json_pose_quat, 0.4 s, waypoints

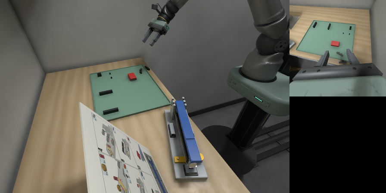R 491 -342 176, 71 19 -68, 26 -97 0, 58. Camera 801 447 469, -26 -74 -62, -94 35 -2
{"arm": {"position": [0.491, -0.342, 0.176], "rotation": [0.051, -0.908, -0.119, -0.398], "gripper": 0.058}}

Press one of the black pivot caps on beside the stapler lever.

{"arm": {"position": [0.487, -0.365, 0.177], "rotation": [0.043, -0.901, -0.097, -0.421]}}
